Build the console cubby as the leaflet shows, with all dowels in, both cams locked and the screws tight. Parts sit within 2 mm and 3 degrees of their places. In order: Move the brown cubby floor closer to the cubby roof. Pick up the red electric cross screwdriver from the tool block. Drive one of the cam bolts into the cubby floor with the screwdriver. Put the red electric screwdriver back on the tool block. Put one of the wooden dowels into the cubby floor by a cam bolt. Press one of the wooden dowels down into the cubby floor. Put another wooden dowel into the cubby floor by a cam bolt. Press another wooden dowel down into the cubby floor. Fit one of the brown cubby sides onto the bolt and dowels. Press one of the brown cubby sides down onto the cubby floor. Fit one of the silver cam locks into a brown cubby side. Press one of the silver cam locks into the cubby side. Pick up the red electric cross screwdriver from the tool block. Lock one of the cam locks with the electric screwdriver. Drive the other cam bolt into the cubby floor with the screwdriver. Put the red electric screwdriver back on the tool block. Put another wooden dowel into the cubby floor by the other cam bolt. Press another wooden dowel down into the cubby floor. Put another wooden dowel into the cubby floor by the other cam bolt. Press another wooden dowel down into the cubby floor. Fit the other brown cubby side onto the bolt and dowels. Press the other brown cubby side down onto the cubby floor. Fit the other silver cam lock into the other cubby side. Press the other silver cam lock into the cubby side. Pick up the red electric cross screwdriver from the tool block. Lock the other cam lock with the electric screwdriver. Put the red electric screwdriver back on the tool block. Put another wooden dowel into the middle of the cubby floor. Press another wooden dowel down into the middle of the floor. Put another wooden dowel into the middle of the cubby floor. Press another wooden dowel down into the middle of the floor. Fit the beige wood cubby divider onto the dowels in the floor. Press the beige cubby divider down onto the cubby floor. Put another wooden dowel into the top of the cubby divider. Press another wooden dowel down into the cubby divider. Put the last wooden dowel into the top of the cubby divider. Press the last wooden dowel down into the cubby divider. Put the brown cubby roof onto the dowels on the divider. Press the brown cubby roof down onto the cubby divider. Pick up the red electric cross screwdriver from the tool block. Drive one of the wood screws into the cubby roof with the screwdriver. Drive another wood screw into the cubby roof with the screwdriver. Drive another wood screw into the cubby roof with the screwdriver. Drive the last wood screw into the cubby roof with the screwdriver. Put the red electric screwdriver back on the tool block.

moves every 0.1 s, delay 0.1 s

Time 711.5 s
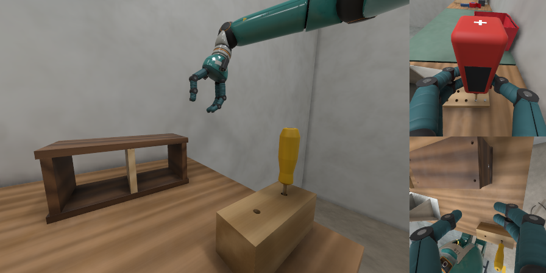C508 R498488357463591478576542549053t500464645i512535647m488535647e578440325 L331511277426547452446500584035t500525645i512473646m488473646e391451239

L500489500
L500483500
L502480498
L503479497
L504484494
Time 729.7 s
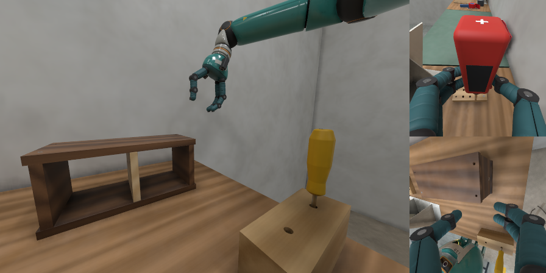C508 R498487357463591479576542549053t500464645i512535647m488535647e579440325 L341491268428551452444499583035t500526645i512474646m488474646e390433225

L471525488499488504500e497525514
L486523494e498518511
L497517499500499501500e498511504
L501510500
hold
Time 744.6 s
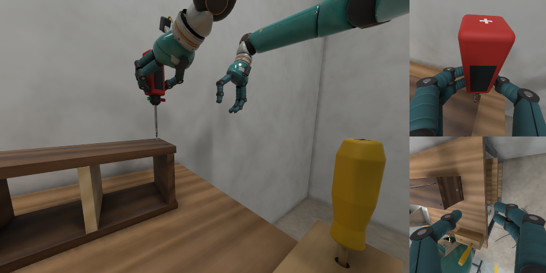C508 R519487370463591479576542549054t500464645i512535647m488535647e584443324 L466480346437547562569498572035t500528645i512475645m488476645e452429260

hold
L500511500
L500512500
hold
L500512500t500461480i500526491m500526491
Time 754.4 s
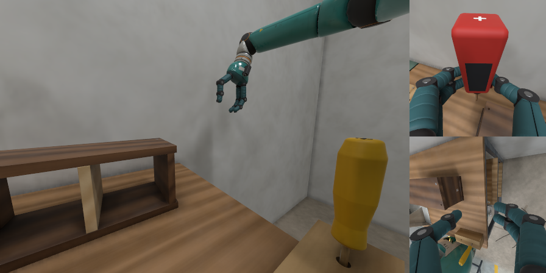C508 R519487370463591479576542549054t500464645i512535647m488535647e584443324 L392466296431548555562499579035t500526644i512473646m488474646e389423206

L450503468499474500500e495506493
L450503468500474501500e496505495
L450506467500474501500e495507496
L450506468500474501500e495507497
L450509468500474501500e497506500
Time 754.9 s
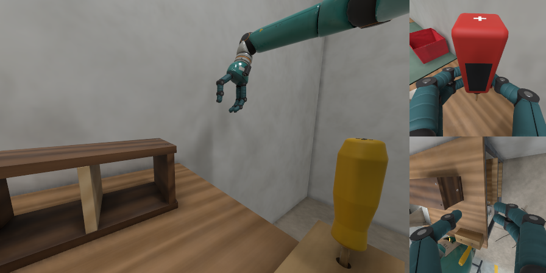C508 R519487370463591479576542549054t500464645i512535647m488535647e584443323 L363468278414547516518499598035t500526644i512473646m488474646e386426200

L450513469500474501500e497507503
L450515469500474500500e496509506
L452520470499474500500
L454526472499474501500
L459536476500474501500
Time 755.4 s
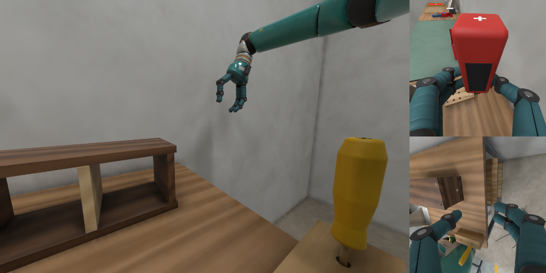C508 R519487371463591479576542549054t500464645i512535647m488535647e584443324 L336477260416547472469500595035t500526644i512473646m488474646e383431202

L466543480500475501500
L478544488499479501500t500465484i500531488
L490541496500484501500
L498531500500491501500
L500520500500497500500
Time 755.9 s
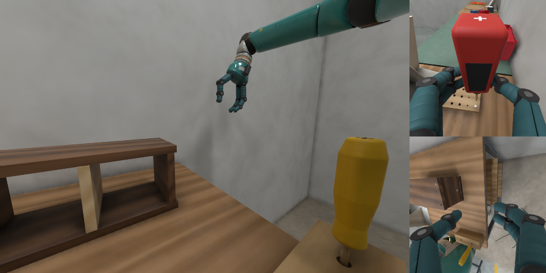C508 R519487371463591479576542549054t500464645i512535647m488535647e584443323 L323499251433546442435500576035t500526644i512473646m488474646e381445216

L500510500
hold
hold
hold
L501504502
L502509503499500499500
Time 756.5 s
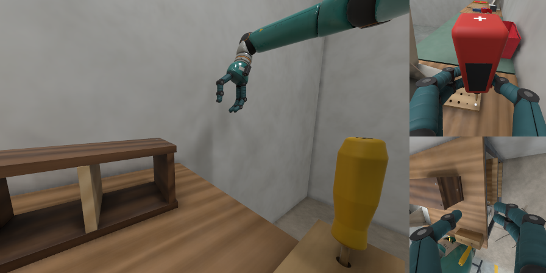C508 R519487371463591479576542549054t500464645i512535647m488535647e584443323 L323503251433546441434500575035t500526644i512473646m488474646e381448218

L502511502
L501510502499500500500
L501509501
L500507500
hold
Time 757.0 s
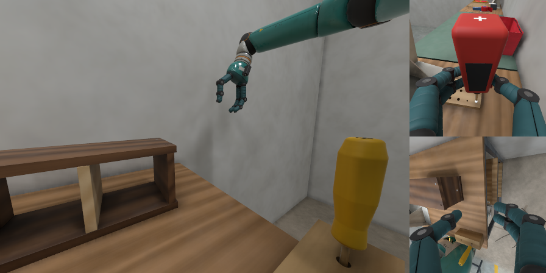C508 R519487371463591479576542549054t500464645i512535647m488535647e584443323 L323509252434545440434502575035t500526644i512473646m488474646e381451221

hold
L501499500t500466485m500531487
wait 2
L500501500
L501502499500500499500
L501503499
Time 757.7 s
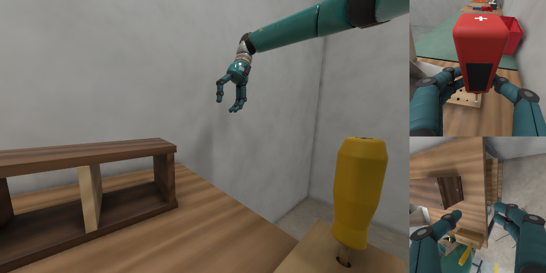C508 R519487371463591479576542549054t500464645i512535647m488535647e584443323 L323509252434545440434501575035t500526645i512474646m488474646e381452221

L500504500
L500504500
hold
L500502500
L500502500
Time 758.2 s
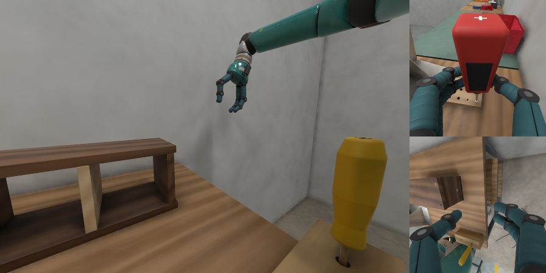C508 R519487371463591479576542549054t500464645i512535647m488535647e584443323 L323511252434546440434502575035t500526645i512474646m488474646e380453221

hold
L500501500
L500498500
L500493500
L500488500
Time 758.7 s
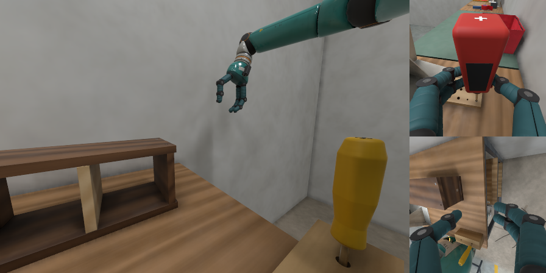C508 R519487371463591479576542549054t500464645i512535647m488535647e584443324 L323511252434546441434502575035t500526645i512474646m488474646e380453221

L501484500
L502480499e501488496
L503479497e503485493
L504484495
L506491494
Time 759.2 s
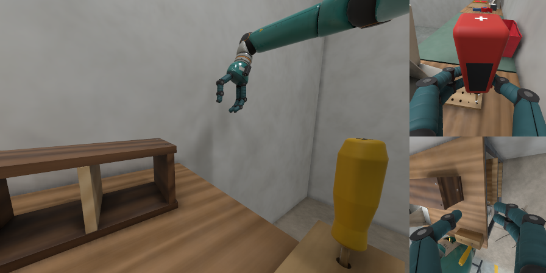C508 R519487371463591479576542549054t500464645i512535647m488535647e584443323 L324502251434546441434502575035t500526645i512474646m488474646e381447219

L504495496
hold
hold
L503493502501502499500
L507487504501505499500
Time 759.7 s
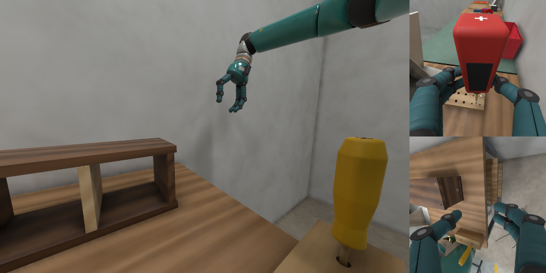C508 R519487371463591479576542549054t500464645i512535647m488535647e584443323 L325500250434546441434502575035t500526645i512474646m488474646e381445216

L517480511501511497500
L529477518502516495500
L538474524502520495500
L542474528502522495500
L544474530502523496500
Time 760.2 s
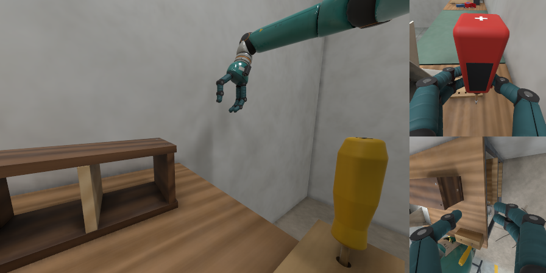C508 R519487371463591479576542549054t500464645i512535647m488535647e584443324 L337490258425552459454503589035t500526645i512474646m488474646e382437210

L544476529502523497500e508482495
L545477529502523497500e509482497
L545477529501523498500e508485499
L545478530501524499500t500466486i500531487e508487501
L544479530501524500500e509487502
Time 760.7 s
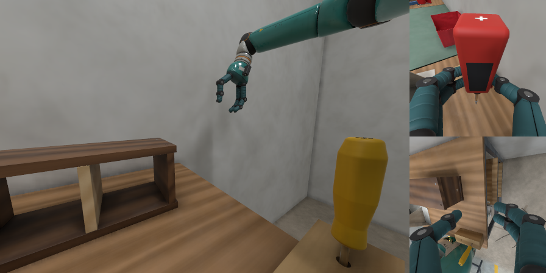C508 R519487371463591479576542549054t500464645i512535647m488535647e584443323 L361477275418558496497502600035t500526645i512474646m488474646e386428207

L544479530502523502500e509487504
L544478530502523503500e509488505
L545479530502524503500e510489506
L545482530502523504500e509491507
L544484531503523505500t500464484e510492510
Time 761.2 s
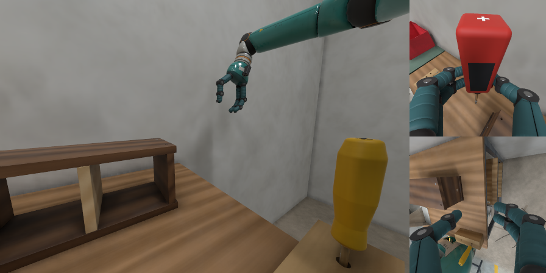C508 R519487371463591479576542549054t500464645i512535647m488535647e584443324 L386466292423554534541500591035t500527645i512475646m488475646e391421209

L542489529503522506500e508494510
L531501521502517505500e504499509
L519513513502511503500
L507518506501505501500
L502515501
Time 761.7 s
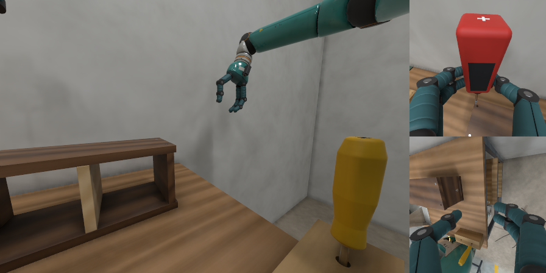C508 R519487371463591479576542549054t500464645i512535647m488535647e584443324 L405463305435546561569501572035t500527645i512475646m488475646e394420215

L500508499500501500500
hold
hold
hold
L500503500501500500500
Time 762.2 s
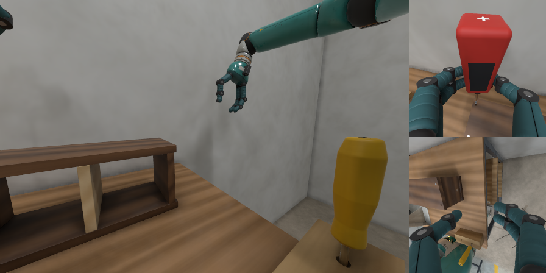C508 R519487371463591479576542549054t500464645i512535647m488535647e584443324 L406468306437546562571502571035t500527645i512475646m488475646e393421216

L499507500
L499509500501500499500
L499508500
L500507500
L500506500
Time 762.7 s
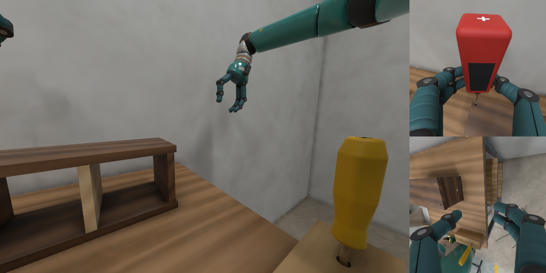C508 R519487371463591479576542549054t500464645i512535647m488535647e584443323 L405471306437546563571500571035t500527645i512475646m488475646e392423217

hold
hold
hold
L500501499
L500502499
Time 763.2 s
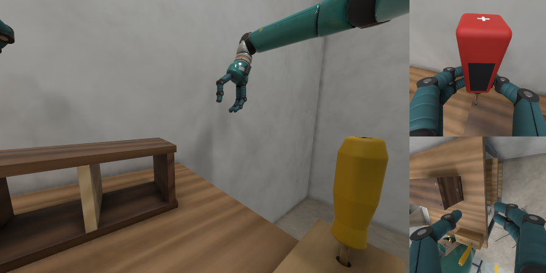C508 R519487371463591479576542549054t500464645i512535647m488535647e584443323 L405473306437546563571500571035t500527645i512475646m488475646e392424217

L500503499
L500502499
L501503499
L501504500
L500505500
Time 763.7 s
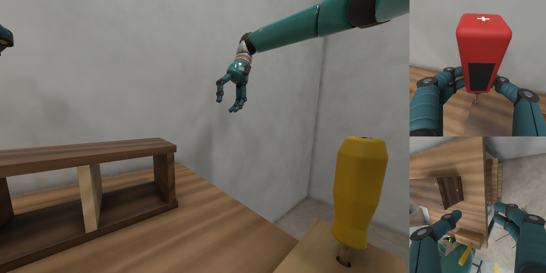C508 R519487371463591479576542549054t500464645i512535647m488535647e584443324 L405475305437546563571500571035t500527645i512475646m488475646e392425218

L500504500
hold
hold
hold
L500501500
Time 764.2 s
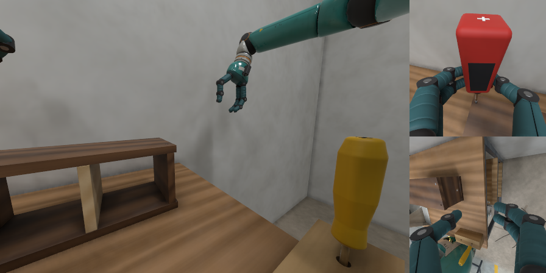C508 R519487371463591479576542549054t500464645i512535647m488535647e584443324 L405477305437546563571500571035t500527645i512475646m488475646e392426219

L500504500e502499502
L500506500
L500505500
L500504500
L500505499
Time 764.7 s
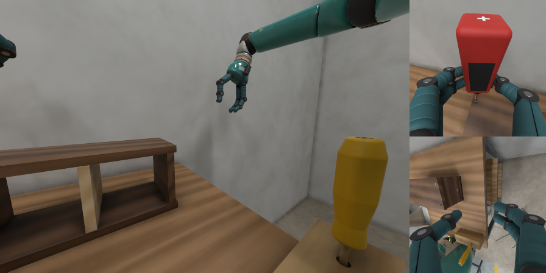C508 R519487371463591479576542549054t500464645i512535647m488535647e584443323 L405479306437545563571500571035t500527645i512475645m488475645e392426219

L499506500
L499506500
hold
L500507500
L500508500
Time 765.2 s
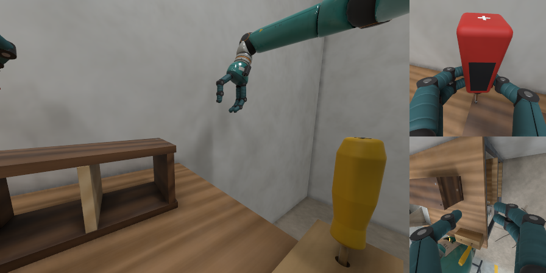C508 R519487371463591479576542549054t500464645i512535647m488535647e584443324 L405479306437545563571499571035t500528645i512475645m488475645e392426220

hold
L499508500
L499509500
hold
L499510499
